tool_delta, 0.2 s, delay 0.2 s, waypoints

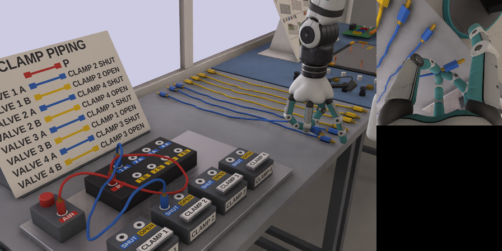R 298 506 980, 0 100 0, -79 0 -61, 3, tips 0 -10 133, 89 -29 145, 7 9 133, -5 6 133, -89 -29 145. Base. Camera 558, 0 45 89, 100 1 0

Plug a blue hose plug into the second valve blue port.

R501512456500499531497t500505496i500500500m497496497r504495496l500500500 B500500500
